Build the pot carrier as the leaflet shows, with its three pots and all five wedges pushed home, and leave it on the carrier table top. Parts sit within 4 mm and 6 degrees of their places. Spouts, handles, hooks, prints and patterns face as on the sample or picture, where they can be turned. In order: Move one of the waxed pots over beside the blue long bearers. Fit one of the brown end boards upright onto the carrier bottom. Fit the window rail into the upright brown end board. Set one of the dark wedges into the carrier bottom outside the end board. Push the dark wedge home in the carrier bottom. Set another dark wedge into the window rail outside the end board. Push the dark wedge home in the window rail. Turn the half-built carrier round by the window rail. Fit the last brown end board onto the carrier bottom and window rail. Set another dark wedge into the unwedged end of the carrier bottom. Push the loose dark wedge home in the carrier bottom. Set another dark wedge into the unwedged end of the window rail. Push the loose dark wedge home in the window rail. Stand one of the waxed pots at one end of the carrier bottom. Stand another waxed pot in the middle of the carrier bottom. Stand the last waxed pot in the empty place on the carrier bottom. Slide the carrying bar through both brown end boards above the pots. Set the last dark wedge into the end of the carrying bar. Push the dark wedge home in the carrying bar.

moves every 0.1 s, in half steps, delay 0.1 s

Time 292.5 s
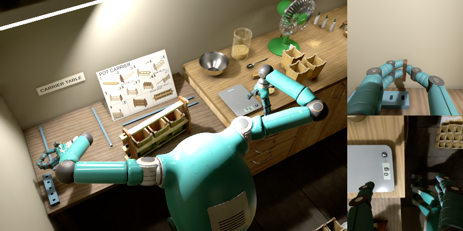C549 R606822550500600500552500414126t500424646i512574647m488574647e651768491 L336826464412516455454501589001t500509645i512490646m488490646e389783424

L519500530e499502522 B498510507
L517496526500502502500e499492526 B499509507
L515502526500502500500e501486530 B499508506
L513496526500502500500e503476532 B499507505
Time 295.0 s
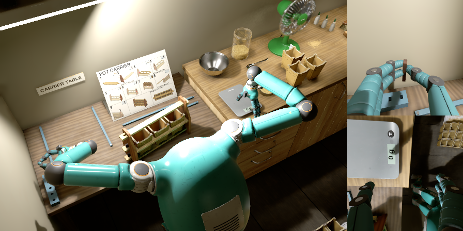C549 R593822547501600499556499417126t500424646i512574647m488574647e640768491 L339825464403514480479496598001t500509645i512490646m488490646e382775416

L518498504508552514500
L516498504508552514500
L516496506508552514500
L518492508506552516500
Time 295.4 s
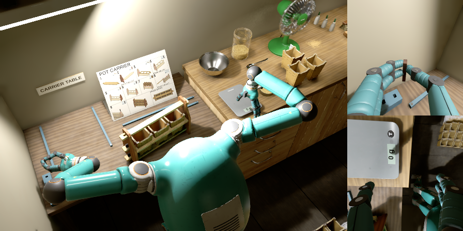C549 R593822547500600499556499417126t500424646i512574647m488574647e640768491 L343824466402505519518489598001t500509645i512490646m488490646e387776397

L518490510504554516500
L518490510502554516500
L520488509502554516500
L524484509500554514500
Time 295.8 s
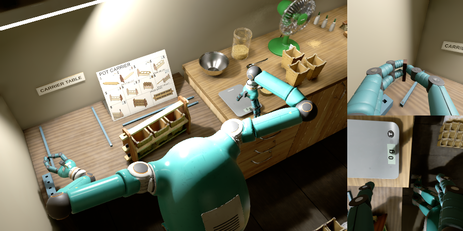C549 R593822547500600500556499417126t500424646i512574647m488574647e640768491 L348821469417493555555490583001t500509645i512490646m488490646e395774383

L528482509498554512500
L532480511498556512500
L538476511496556512500
L544474511494556510500
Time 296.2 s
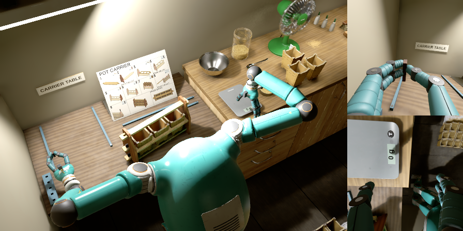C549 R593822547501600500556499417126t500424646i512574647m488574647e640768491 L355818471446487583584498554001t500509645i512490646m488490646e401770375

L550470511492556508500
L556468509492556504500
L562466508492554502500
L570464508490556502500e512480500
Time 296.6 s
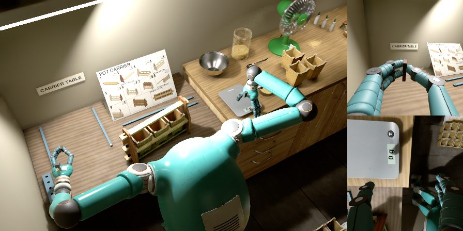C549 R593822547501600500556499417126t500424646i512574647m488574647e640768491 L366812473484491598598505517001t500509645i512490646m488490646e406765372

L578460506490556500500
L586458504490554496500t500474485i500524487
L594456504488554494500
L600454503488554494500
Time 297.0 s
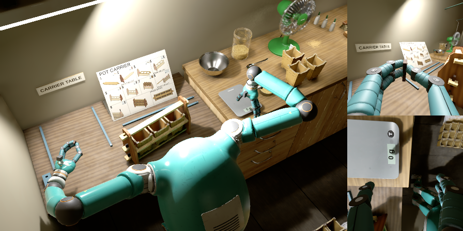C549 R593822547501600500556499417126t500424646i512574647m488574647e640768491 L383804474524498597597505477001t500509645i512490646m488490646e409760373

L604456505490552494500
L602460505492548492500
L592466506494540492500e496500504
L580474508496534494500
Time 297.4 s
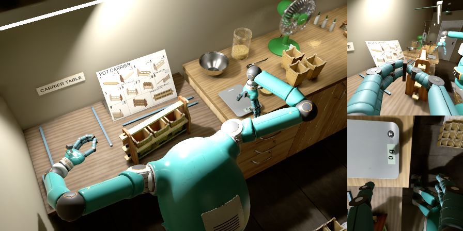C549 R593822547501600500556499417126t500424646i512574647m488574647e640768491 L406795474558504581581498442001t500509645i512490646m488490646e410756375

L562488512498526496500
L544500517500518498500
L532506519500510498500
L522506517
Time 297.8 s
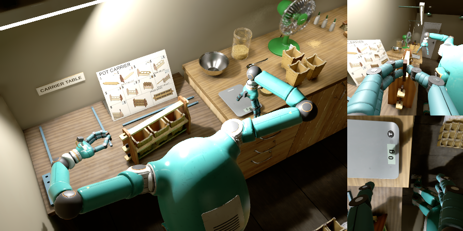C549 R593822547501600500556499417126t500424646i512574647m488574647e640768491 L421792477573504568568494427001t500509645i512490646m488490646e407757377

L512504510
hold
hold
hold
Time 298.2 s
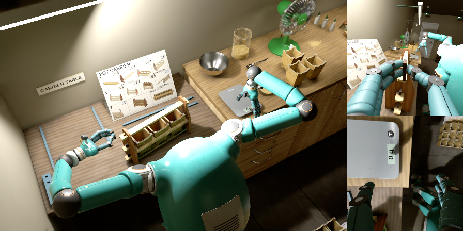C549 R593822547501600500556499417126t500424646i512574647m488574647e640768491 L424792479574504567567494426001t500509645i512490646m488490646e406758378

hold
L508510512498500500500
L517518524494500498500
L521518529490502496500
L521514529488502492500
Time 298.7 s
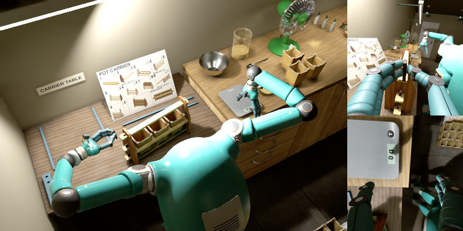C549 R593822547501600500556499417126t500424646i512574647m488574647e640768491 L426794481574505567567492426001t500509645i512490646m488490646e404758379

L523512527484500488500
L521508525484498488500
L518504520488500490500
L514502516492500494500
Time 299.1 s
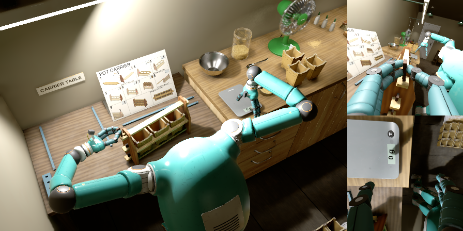C549 R593822547501600500556499417126t500424646i512574647m488574647e640768491 L431797487575507566566479428001t500509645i512490646m488490646e400760383

L508504510
L504506504
L502508500
L500506500
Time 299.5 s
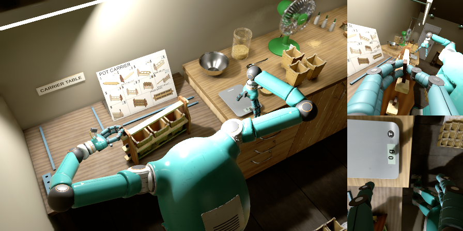C549 R593822547501600500556499417126t500424646i512574647m488574647e640768491 L433798490575507566565475428001t500509645i512490646m488490646e398761385

L500504500
hold
hold
L500500500
L498500502
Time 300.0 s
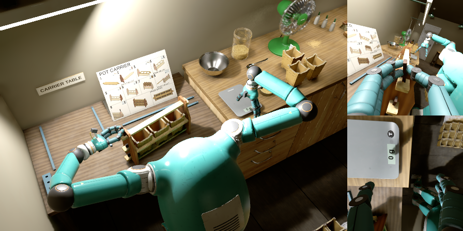C549 R593822547501600500556499417126t500424646i512574647m488574647e640768491 L433798490575507566565475428001t500509645i512490646m488490646e398762385

L498500504
L498500504
L498500502502500504500
L498500502506500508500
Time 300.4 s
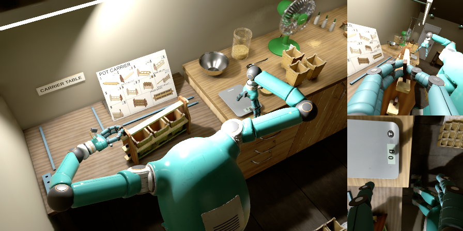C549 R593822547501600500556499417126t500424646i512574647m488574647e640768491 L433798490575507566565475428001t500509645i512490646m488491646e398762385

L502502498512500512500
L506502494518500516500
L508506492518500518500
L508508492516500518500
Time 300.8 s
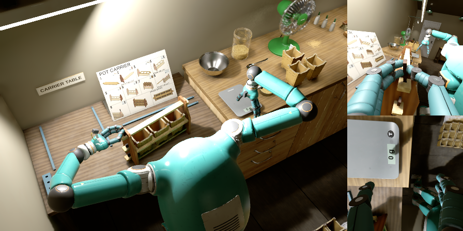C549 R593822547501600500556499417126t500424646i512574647m488574647e640768491 L433798489575508566567489426001t500509645i512490646m488491646e399761385

L506512494510500516500
L506514496506500512500
L504514500500500508500
L502514500e498506498
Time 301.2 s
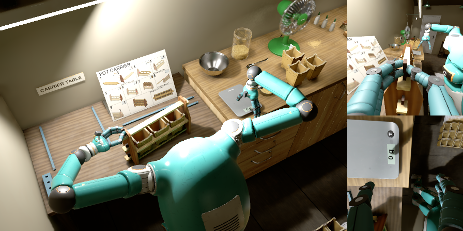C549 R593822547501600500556499417126t500424646i512574647m488574647e640768491 L434800488574510567567501426001t500509645i512491646m488491646e400761383

L502514500
hold
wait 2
L502514500498500502500
L502518500
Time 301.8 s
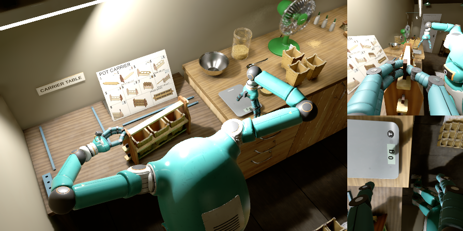C549 R593822547501600500556499417126t500424646i512574647m488574647e640768491 L435800488573511567567502426001t500509645i512491646m488491646e400761383

L500520500
L500520500
L500518500
L500516500
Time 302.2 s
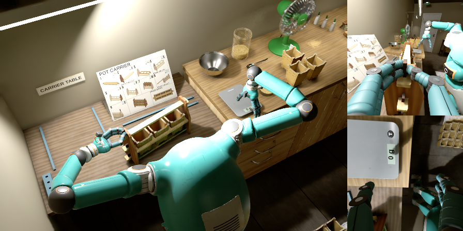C549 R593822547501600500556499417126t500424646i512574647m488574647e640768491 L435802488573511567567502426001t500509645i512491646m488491646e399762383

hold
hold
hold
L500504500t500486493i500513494m500513494
L500500500500500500500t500501500i500501500m500501500
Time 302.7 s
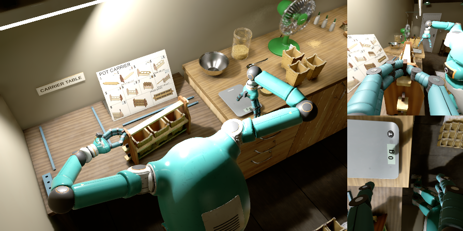C549 R593822547501600500556499417126t500424646i512574647m488574647e640768491 L435803488574511567567502426001t500509645i512491646m488491646e399762384

L498498500504500498500t500501500i500499500m500499500
L496496498504500496500t500502500i500497500m500497500
L496490500t500502500i500496500m500496500
L496484502t500506500i500494500m500494500
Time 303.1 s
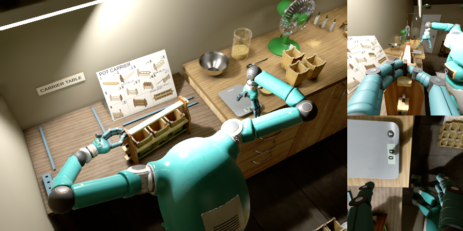C549 R593822547501600500556499417126t500424646i512574647m488574647e640768491 L434802488574509567567503426006t500512646i512488646m488489647e399762384

L498474502t500507500
L498466502502502500500
L496474506t500502500
L492486510500500500500m500499500
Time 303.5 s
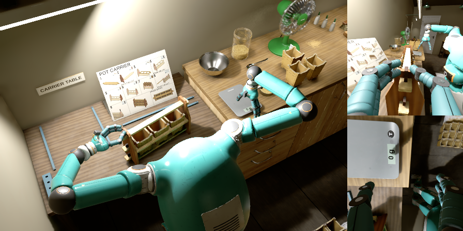C549 R593822547501600500556499417126t500424646i512574647m488574647e640768491 L433797488574508567567503426018t500519646i512483646m488484647e400761382

L490496512
L490502512
L492510508
L496516504
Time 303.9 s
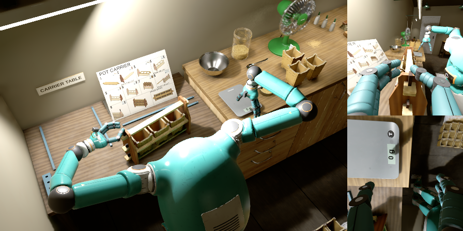C549 R593822547501600500556499417126t500424646i512574647m488574647e640768491 L432795491574508567567503426019t500519646i512483646m488483647e399762384

L500518502
L500520500
L498528500
L496530500t500499500
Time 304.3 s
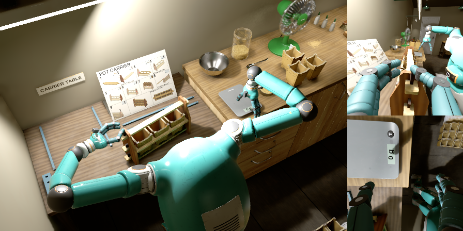C549 R593822547500600500556499417126t500424646i512574647m488574647e640768491 L432797491574507567567503426019t500519646i512483646m488483647e397763385

L496524502
L496518502
hold
L498512500t500498499
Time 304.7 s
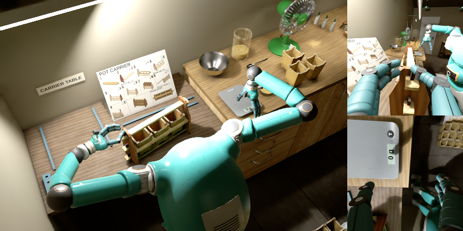C549 R593822547501600500556499417126t500424646i512574647m488574647e640768491 L431800491574507567567502426020t500520646i512483646m488483647e396764386

hold
Lt500498499
L494508500
L490496494
L482482484
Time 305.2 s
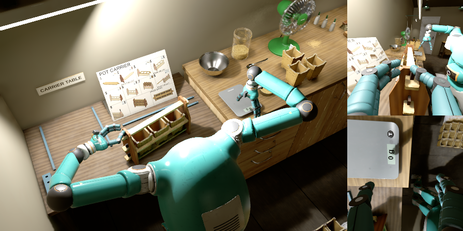C549 R593822547501600500556499417126t500424646i512574647m488574647e640768491 L431800491574507567567502426019t500519645i512483646m488483647e396764386

L465478467t500498500e523486475
L451484453t500500501
L453486449
L461486451t500501500
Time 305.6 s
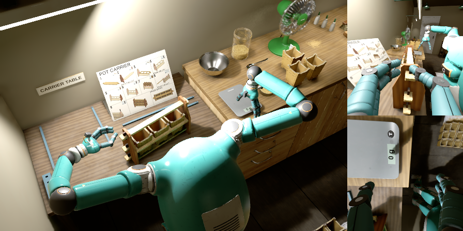C549 R593822547500600500556499417126t500424646i512574647m488574647e640768491 L423797484574508567567503426018t500518646i512483646m488483647e401760382

L471486455
L479488463
L487492478
hold
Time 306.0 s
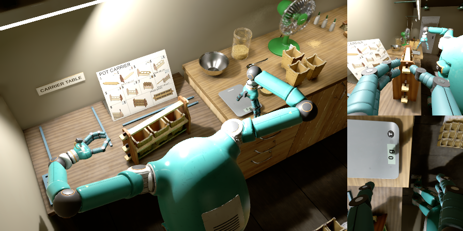C549 R593822547501600500556499417126t500424646i512574647m488574647e640768491 L417794475574508567567503426019t500518645i512483646m488483647e407757378

hold
hold
L500500500
R498496498t500505500i500496500m500496500
R482482494t500513500i500488500m500488500
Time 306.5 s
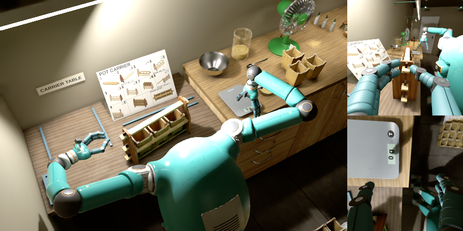C549 R593822547501600500556499417126t500424646i512574647m488574647e640768491 L417794474574508567567503426019t500518645i512483646m488483647e407756377

R464464489
R439448480500498500500t500510499i500490499m500490499
R417438472t500507499i500490499m500490499
R405436468t500506500i500489500m500489500
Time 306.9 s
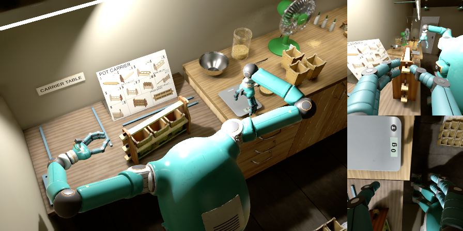C549 R585815545501600500556500417107t500438646i512561647m488561647e639768496 L417794474574508567567503426019t500518645i512483646m488483647e407756377

R399440467498498500500t500505500i500488500m500488500
R397442465t500506500i500488500m500488500
R395444465500498502500t500507500i500488500m500488500
R393448463t500508500i500488500m500488500
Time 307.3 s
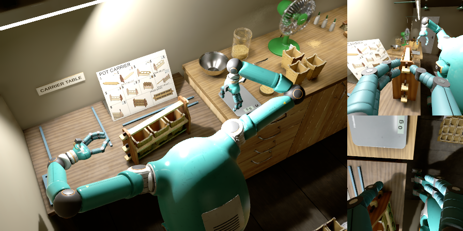C549 R564802538501600500557499418086t500445645i512548647m488548647e630767519 L417794474574508567567503426019t500518645i512483646m488483647e407756377

R391452463t500509500i500488500m500488500e377492621
R389456463498498500500t500509500i500495500m500495500e364478599
R387458461t500509500i500495500m500495500e360466574
R387462461t500509500e369450541
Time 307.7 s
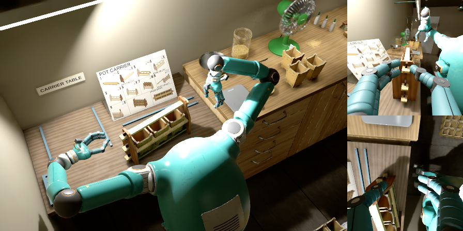C549 R540791530500600500558500419063t500455645i512535647m488535647e605765545 L417794475574508567567502426019t500518645i512483646m488483647e407757377

R387466461t500502500e376448521
R387468459500498502500t500512498i500489498m500489498e382444503
R385474459t500505500i500499500m500499500e384450493
R385478461500498502500t500502500e382462487
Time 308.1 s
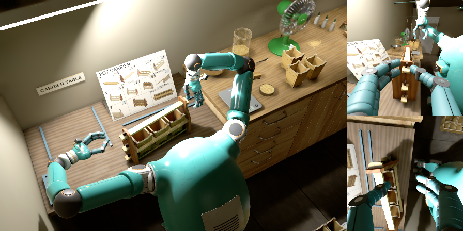C549 R515783522501600499559499419051t500463645i512531646m488531646e576753551 L417794474574508567567503426019t500518645i512483646m488483647e407756377

R385482461t500500501e381472481
R383488459500498502500e385478473
R383494459t500501500e389484465
R385502459500498502500e393490459
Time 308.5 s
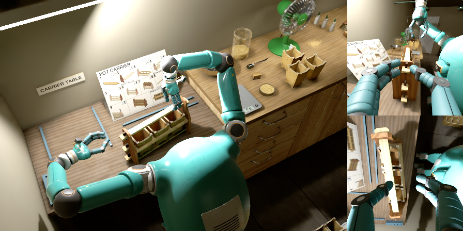C549 R490778514500600499560499420048t500467646i512531647m488531647e550746547 L417794474574508567567503426019t500518645i512483646m488483647e407756377

R387510461e399496455
R393520463500498502500e409504454
R405530468e421510456
R425538474500498502500
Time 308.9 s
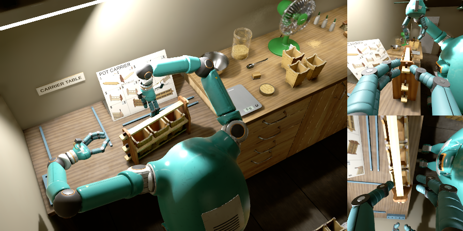C549 R465780505500600499561499421048t500467645i512531647m488532647e527745537 L417794474574508567567503426019t500518645i512483646m488483647e407756377

R444544481
R466548489
R484546494
R496540498
